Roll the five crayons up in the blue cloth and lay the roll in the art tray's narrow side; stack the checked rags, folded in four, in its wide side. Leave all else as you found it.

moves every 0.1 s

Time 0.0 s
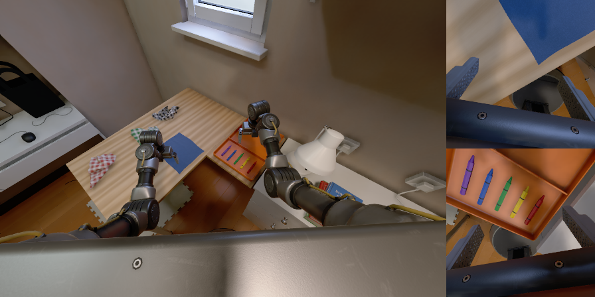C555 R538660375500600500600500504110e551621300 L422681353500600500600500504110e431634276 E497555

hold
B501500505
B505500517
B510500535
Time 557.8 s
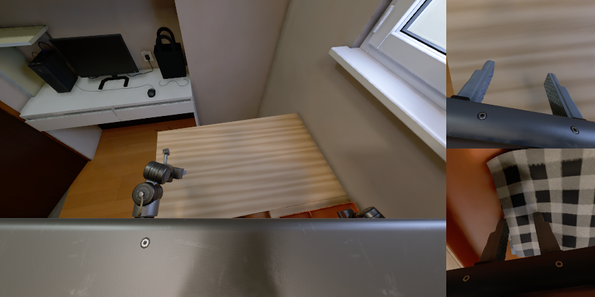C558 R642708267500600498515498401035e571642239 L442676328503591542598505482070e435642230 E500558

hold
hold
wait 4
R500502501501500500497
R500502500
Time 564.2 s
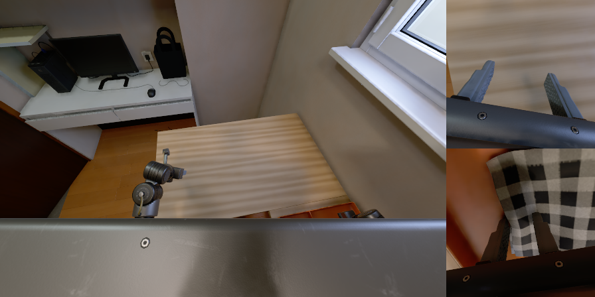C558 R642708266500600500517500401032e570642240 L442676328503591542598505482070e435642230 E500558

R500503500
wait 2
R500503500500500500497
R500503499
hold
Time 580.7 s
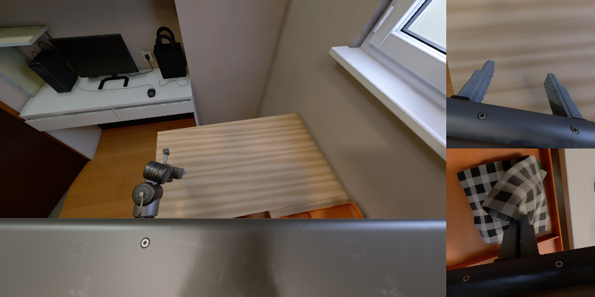C558 R642681239523595477516473405003e567636205 L442675328503591542598505482070e435642230 E500558

R499508510499501504500
R499509509500501504500
R498509509501500504500
R498510509502500504500
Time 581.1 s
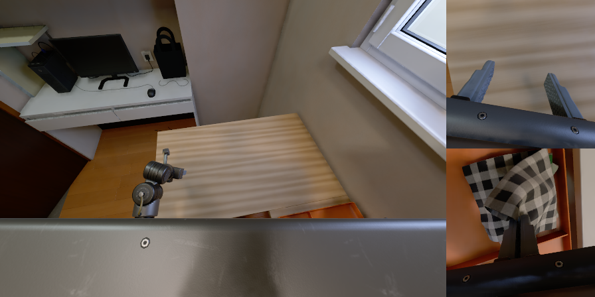C558 R641685243516596477517475405003e569637210 L442675328503591542598505482070e435642230 E500558

R498510508501500503500
R499510506501501503500
R499510505501501503500
R499510505502500503500
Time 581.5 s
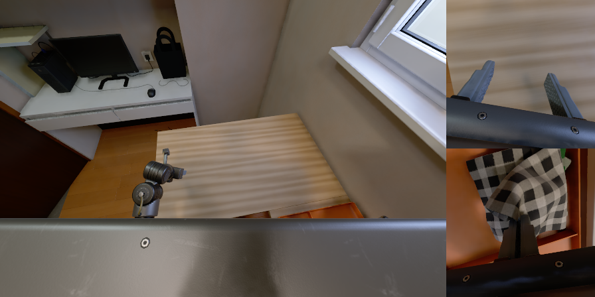C558 R640689246512597479517477404003e569639215 L442675328503591542598505482070e435642230 E500558

R499509504503500503500
R499508504503500503500
R499507503503500502500
R500506502502500501500
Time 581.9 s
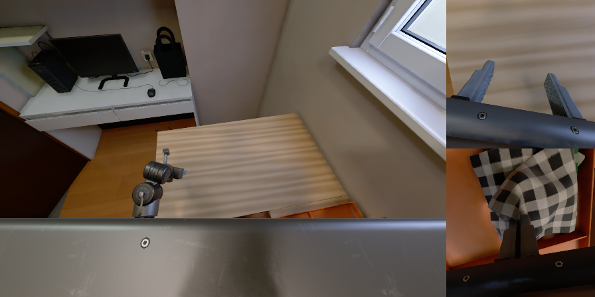C558 R640693247508598483518482403003e567640220 L442675328503591542598505482070e435642230 E500558

R500504501502500501500
R500502501
hold
hold
hold
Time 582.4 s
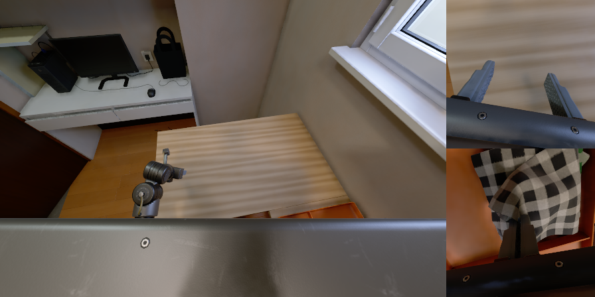C558 R640693248507598484518483403003e567641222 L442675328503591542598505482070e435642230 E500558

hold
Re497501508
hold
Re497502511
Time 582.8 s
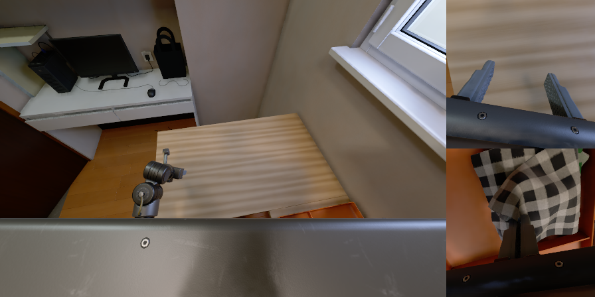C558 R640693248507598484518483403003e566641224 L442676328503591542598505482070e435642230 E500558

R500500500501500499500
R501500501502500497500
R501500501504500493500
R501499501505499490500
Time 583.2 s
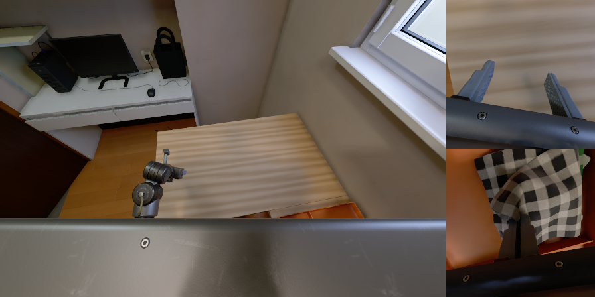C558 R640694248514598488517486403003e563641224 L442675328503591542598505482070e435642230 E500558

R501499501506499487500
R502498502507498486500
R502498502508498486500e492488459
R502498502508498486500e500483451
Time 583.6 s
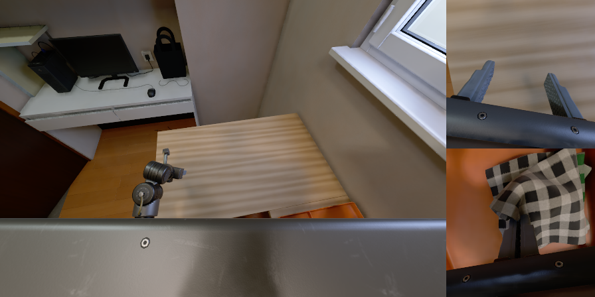C558 R641693249530595496517490402003e559638212 L442676328503591542598505482070e435642230 E500558

R502498501507499487500
R501499502506499489500
R500499502505499491500
hold
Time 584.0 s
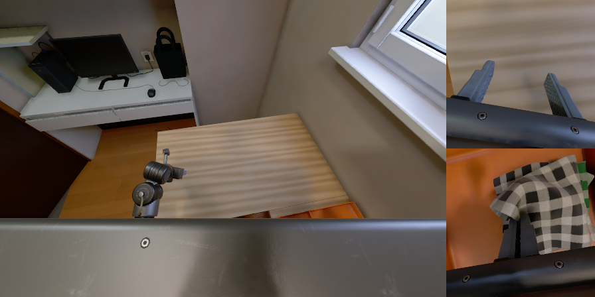C558 R642692250546589505518496402003e561631195 L442676328503591542598505482070e434642230 E500558

hold
hold
hold
R500501501500500503500
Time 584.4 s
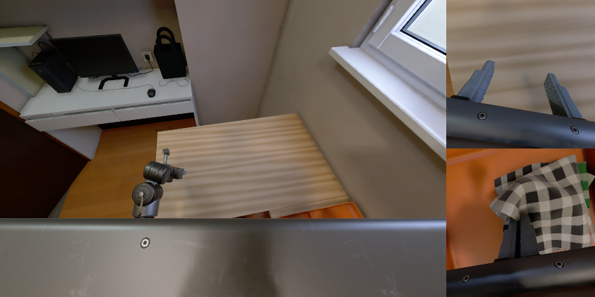C558 R642692249546589505518496402003e560631194 L442676328503591542598505482070e434642230 E500558

R499502501499500507500
R498504502499500511500e496516534
R498505503498500512500e495521551
R498506503498500513500e495522565
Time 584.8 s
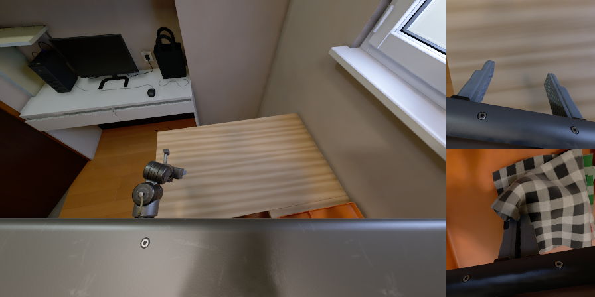C558 R641694250533594504518497402003e559636206 L442675328503591542598505482070e435642230 E500558

R497507503498500513500e499518570
R497505502499500511500e505512559
R497505502499500509500e507507546
R498504501499500507500e509504535
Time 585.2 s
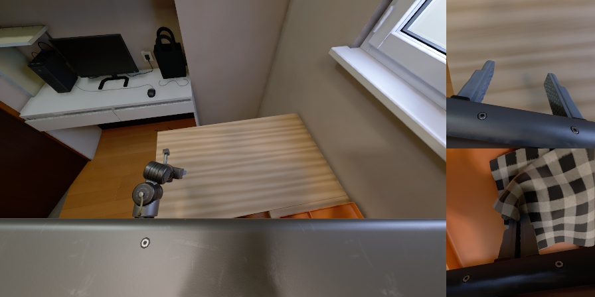C558 R640696251519598503519499402003e560642230 L442676328503591542598505482070e434642230 E500558

R498505502499500507500e510502529
R499504501499500507500e510501525
R499504502499500507500
R499502502500500505500
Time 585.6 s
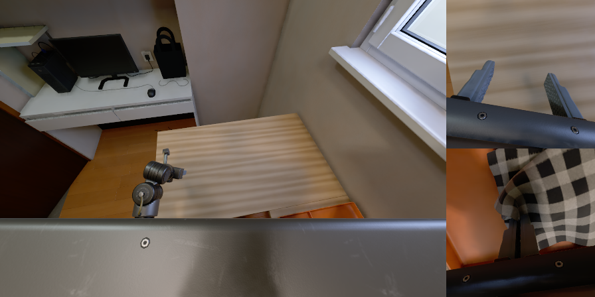C558 R640698252509600502519500402003e563642241 L442676328503591542598505482070e435642230 E500558

R499501501500500504500
R499501500
hold
hold
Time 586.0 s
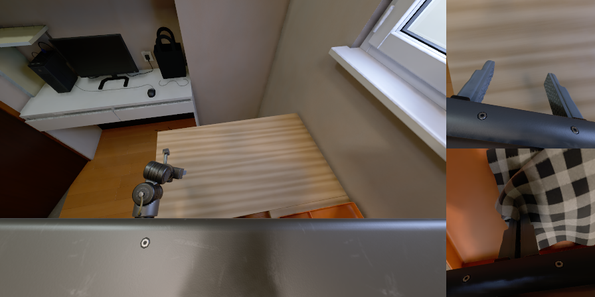C558 R639698252507600502519500402003e565642244 L442676328503591542598505482070e435642230 E500558

hold
R500500500500500500510
R500500500500500500506
R500500501
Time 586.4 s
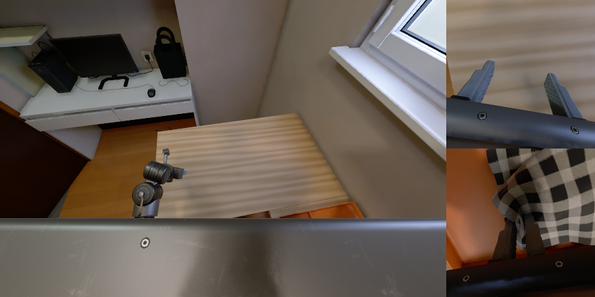C558 R639698252507600502519500402013e565642244 L442676328503591542598505482070e435642230 E500558

hold
hold
hold
R500499500500500500508
R500499501
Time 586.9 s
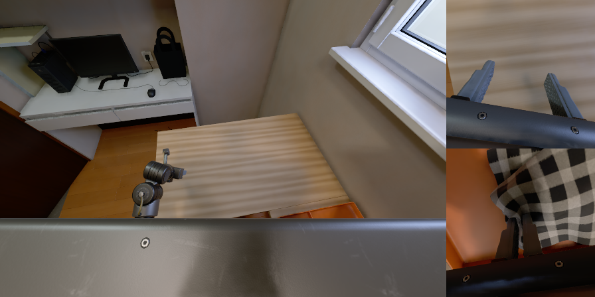C558 R639698252507600502519500402009e565642244 L442676328503591542598505482070e435642230 E500558

R500500502500500500516
R499500503
R499500503500500500505
R499498503
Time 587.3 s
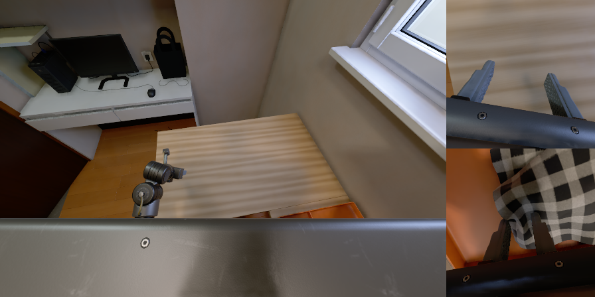C558 R639698253507600502519500402029e565642244 L442676328503591542598505482070e435642230 E500558

R498496503500500499506
R498494503501500497500
R497491503501500496505
R497489503501500496500
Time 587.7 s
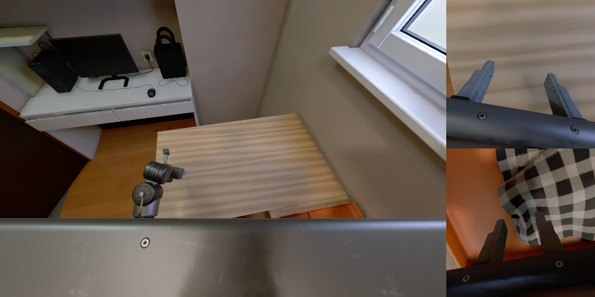C558 R638695255511599503519500402040e562642245 L442676328503591542598505482070e434642230 E500558

R498488505501500496503
R499488508501500494500
R501486510501500492504
R501483510502500490500
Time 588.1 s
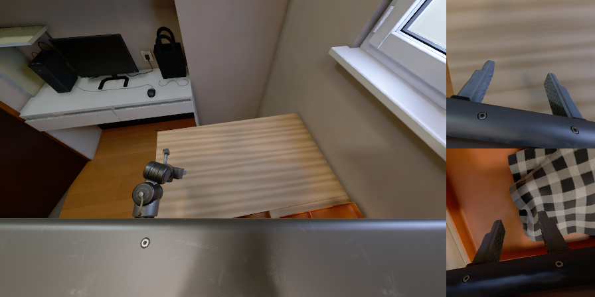C558 R638690258520598504519500402047e558642244 L442676328503591542598505482070e434642230 E500558

R501483510502500489503
R502485509502500489500
R501490507502500492500
R499496504502499496500
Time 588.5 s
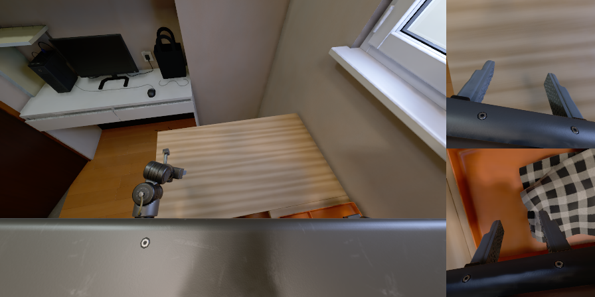C558 R638684261533594506518500402050e557641226 L442676328503591542598505482070e435642230 E500558

hold
hold
R500500501
hold
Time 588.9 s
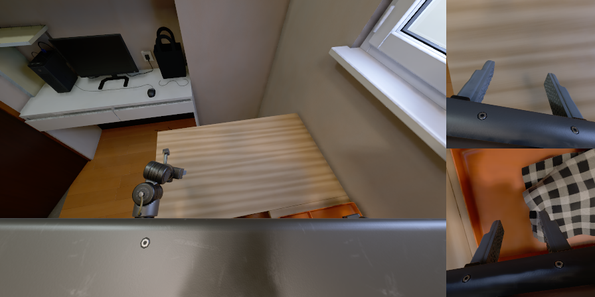C558 R638684262533594507519500402050e557640223 L442676328503591542598505482070e435642230 E500558

R504500499500501501503
R506503497499501504500
R507508497498500507504
R508513497498500510500e515503552
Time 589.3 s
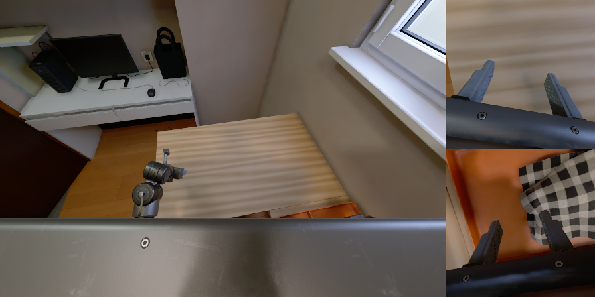C558 R640686261528596506519501402054e557642236 L442676328503591542598505482070e435642230 E500558

R510514496498500511500
R510514495498500511500
R508515495497500510500
R505515495496500507500
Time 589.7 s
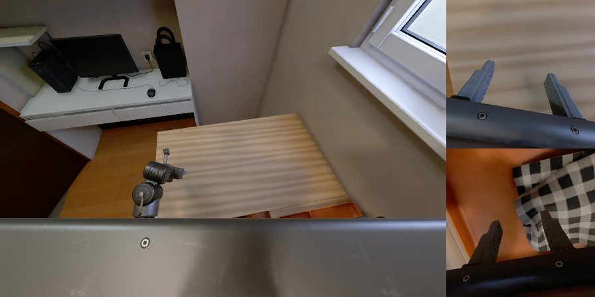C558 R644692259513599503519501402054e567642248 L442676328503591542598505482070e434642230 E500558

R503515496496500506500
R502515497496500505500
R501513498497501505500
R501510498497500504500
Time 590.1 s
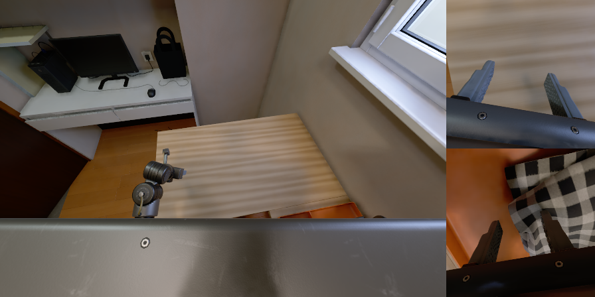C558 R645698258506600498519497402054e573642242 L442676328503591542598505482070e435642230 E500558

R501507498498500503496
R501504498
R500501497
R500500496501500500496
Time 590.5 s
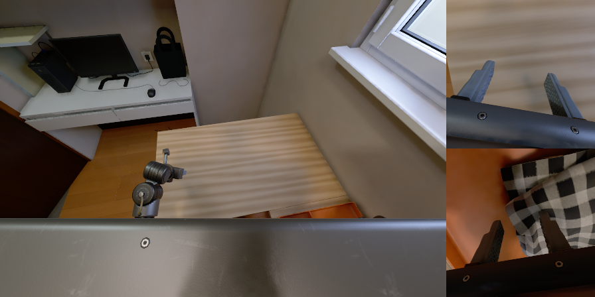C558 R645700257503600496519495402046e575642240 L442676328503591542598505482070e435642230 E500558

R501500495
R501500496500500500496
R501500496
R501500496500500500496
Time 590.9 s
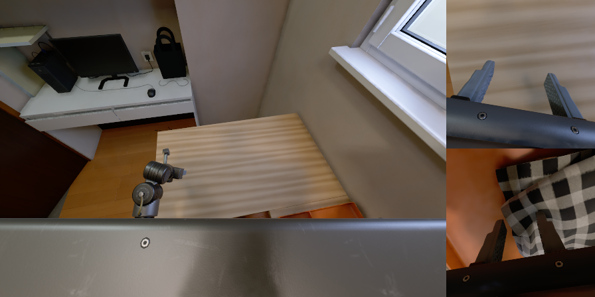C558 R645700255503600496519496402038e575642240 L442676328503591542598505482070e435642230 E500558

R501500496
R500499498500500500496
R500499498
R500499498500500500496
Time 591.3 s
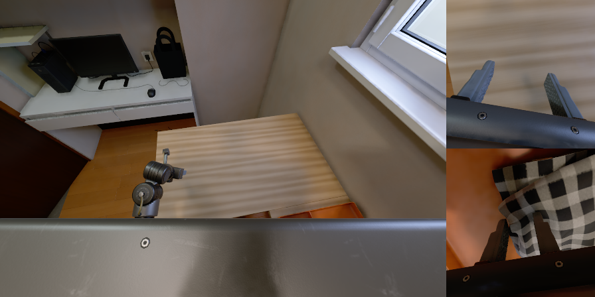C558 R646700254503600496519496402034e575642241 L442676328503591542598505482070e435642230 E500558

hold
R500500499500500500496
hold
R500500500500500500496
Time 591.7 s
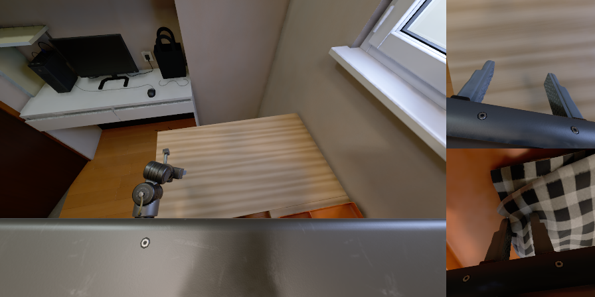C558 R646700253503600496519496402022e575642241 L442676328503591542598505482070e435642230 E500558

hold
R500499500500500500496
hold
R500500500500500500496
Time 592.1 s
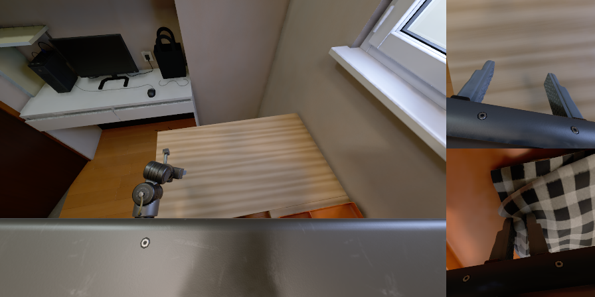C558 R646700253503600496519496402018e575642241 L442676328503591542598505482070e435642230 E500558

hold
R500500500500500500496
hold
R500500500500500500497
hold
R500500500500500500497
hold
R500499500500500500497
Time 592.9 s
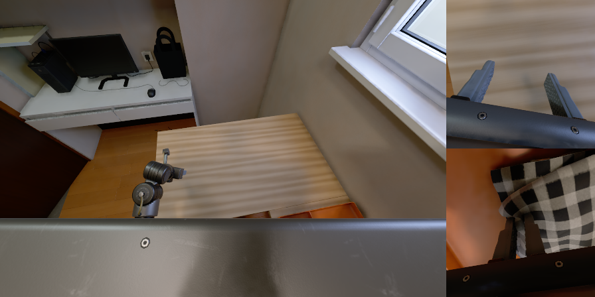C558 R646700254503600496519496402012e575642241 L442676328503591542598505482070e435642230 E500558

hold
hold
hold
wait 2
R501495497498500498500
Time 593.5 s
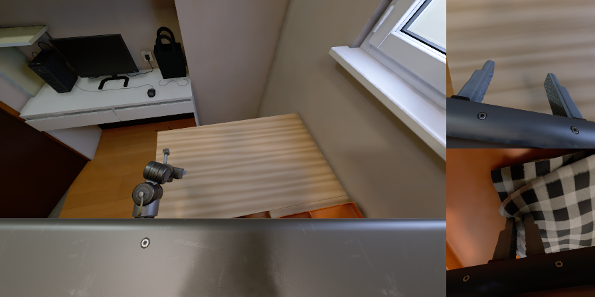C558 R646700254503600496519496402012e575642241 L442676328503591542598505482070e435642230 E500558

R501489495497500495500
R501483493496500493500
R501480491495500493500
R501481491495500494500
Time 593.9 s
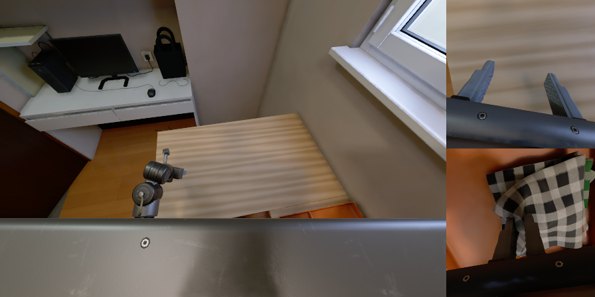C558 R646692250512599490518488402012e572642238 L442676328503591542598505482070e435642230 E500558

R501486494496500495500
R501493497
R501497498499500499500
R500500500
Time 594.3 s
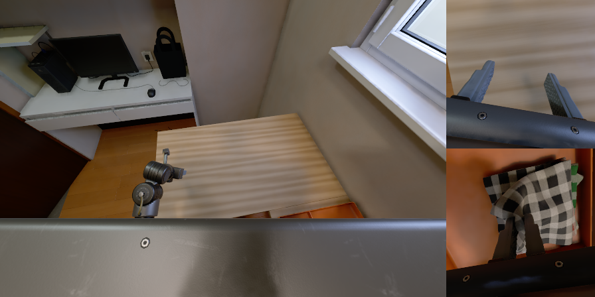C558 R647690249515598487518485403012e570642236 L442676328503591542598505482070e435642230 E500558

hold
hold
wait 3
R501496497499500498500
R501492493499500497500e498500497
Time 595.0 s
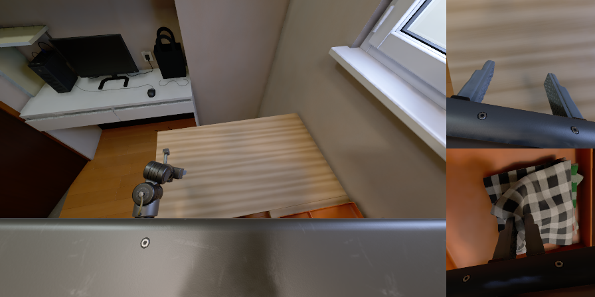C558 R647690249516598487518484403012e570642235 L442676328503591542598505482070e435642230 E500558

R502487488498500495500e496500498
R502484484498500495500e495500498
R503485482497500495500e494500495
R504487481498500496500e495500495
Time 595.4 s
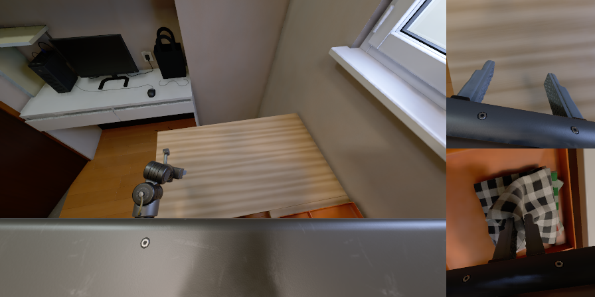C558 R648684243523596484516480403012e568642234 L442676328503591542598505482070e434642230 E500558

R504491480499500497500e496500498
R504494480
R504496479
R504496479
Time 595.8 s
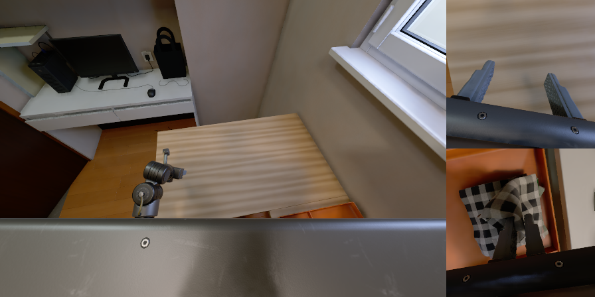C558 R649681235525595483516479404012e567642234 L442676328503591542598505482070e434642230 E500558

R505497479501500499500
R505498478
R504500477501500501500
R504502478501500502500
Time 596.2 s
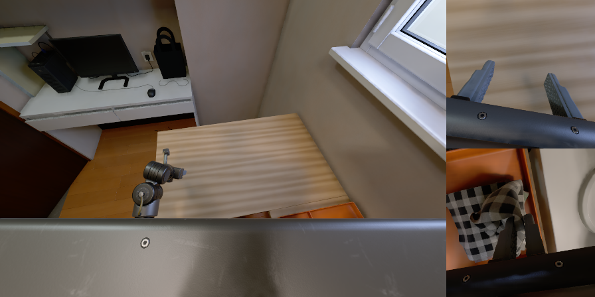C558 R651680226525596485516480403012e568642237 L442676328503591542598505482070e435642230 E500558

R504505479501500502500
R504506479501500503500
R504507480502500503500
R504507482502500503500
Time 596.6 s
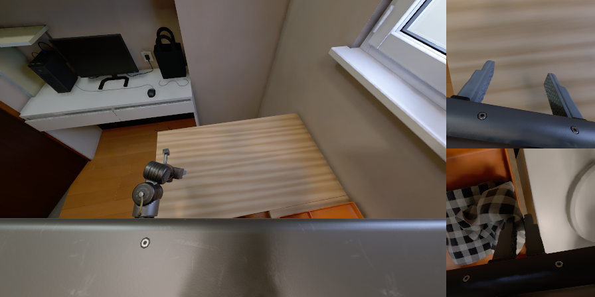C558 R653683218522597487517484403012e573642239 L442676328503591542598505482070e435642230 E500558

R503509484501500503500
R503510486501500503500
R502512487501500503500
R502512489501501503500
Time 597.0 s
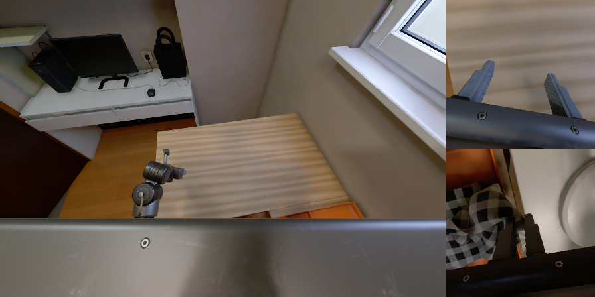C558 R654687212518598489518486403012e576642236 L442676328503591542598505482070e434642230 E500558

R501510491501501503500
R501507495501500503500
R500504498
R500502499500500500510
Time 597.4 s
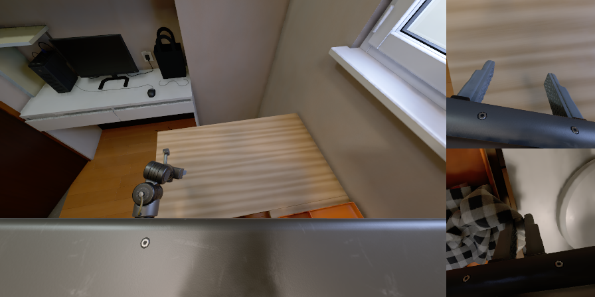C558 R654690209514599491518488402012e578641233 L442676328503591542598505482070e434642230 E500558

hold
R499500500500500500500
hold
R500499500500500500511
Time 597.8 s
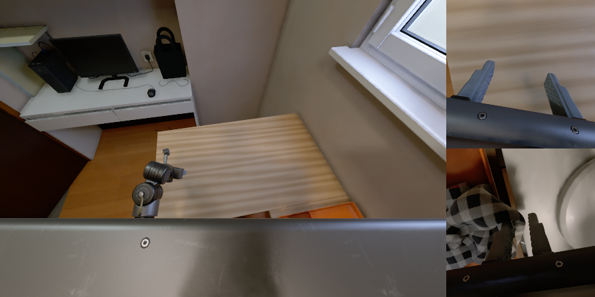C558 R654690209514599491518488402022e578641233 L442676328503591542598505482070e435642230 E500558

hold
R500500500500500500511
hold
R500499500
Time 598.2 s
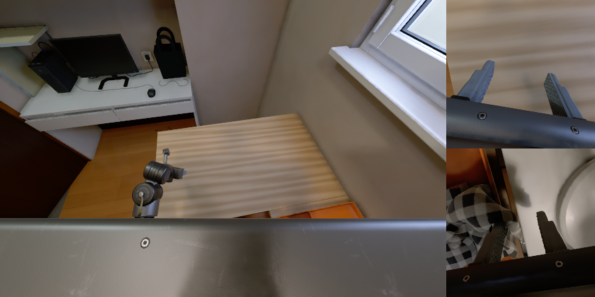C558 R654690209514599490518488402044e578641233 L442676328503591542598505482070e434642230 E500558

R500495501500500499500
R500490503499500498500
R499485506498500497500
R498482507498500497500
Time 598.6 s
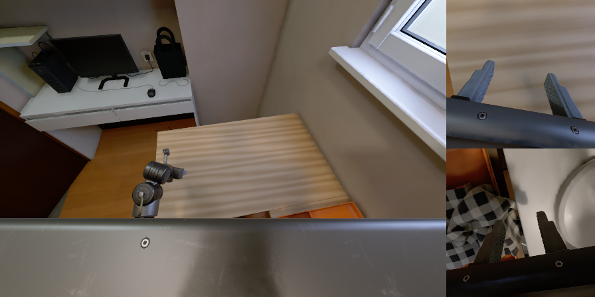C558 R654687210516598489517486402044e578641236 L442676328503591542598505482070e434642230 E500558

R498482505499500497500e502500521
R499486504499500497500e503500517
R500493502e501500508
hold
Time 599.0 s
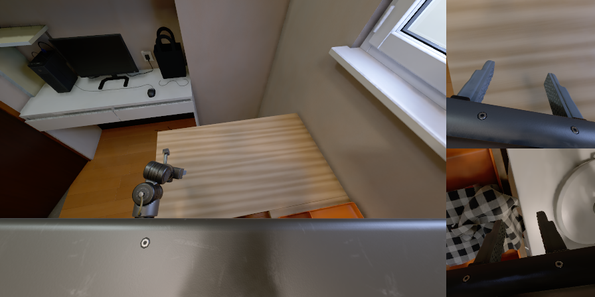C558 R654681212520597488517484403044e578641242 L442676328503591542598505482070e435642230 E500558

hold
hold
hold
R498500508499496500496
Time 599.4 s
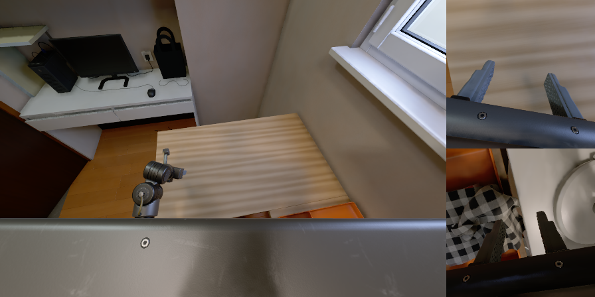C558 R654681212520597488517484403044e578641243 L442675328503591542598505482070e435642230 E500558

R496500517499492500500
R494500527498489500500
R493500534498488500496
R492500534497487500500
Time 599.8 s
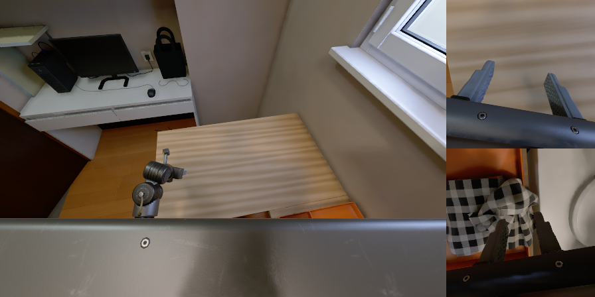C558 R651681223522597488532481407036e573642245 L442675328503591542598505482070e435642230 E500558

R493500530497486501496
R495501522498486501500
R497501516499486501496e500499509
R497502512498486501500e501499509
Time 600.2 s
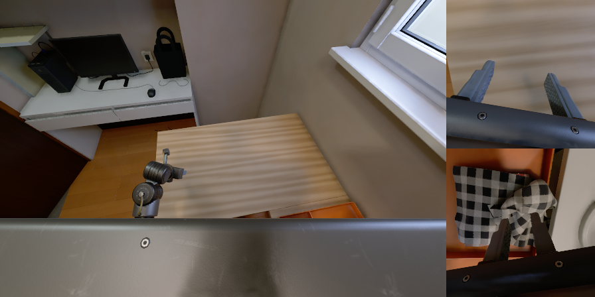C558 R649681232523597489550479416028e570642246 L442676328503591542598505482070e435642230 E500558

R497501511498486502496e499500505
R497501511498486502500e497500504
R498501510498486502500
R498501508498486501500
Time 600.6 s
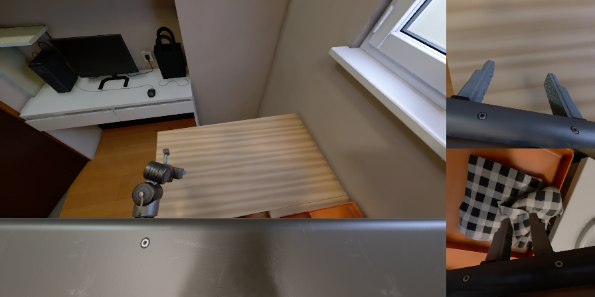C558 R648682236523597491566478428024e570642248 L442676328503591542598505482070e434642230 E500558

R498501508498486501496e495501501
R498502508498485502500e495500501
R498502507498485502500e498500504
R499501507498486501500
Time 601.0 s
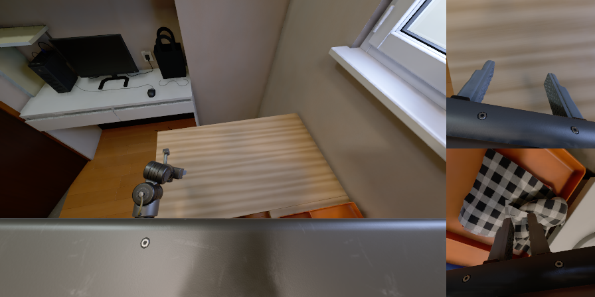C558 R648682239522597492579477442020e568642249 L442676328503591542598505482070e435642230 E500558

R498501506498486501496
R498502506498485502500
R499502506498485502500
R499501506498485501500e498500499
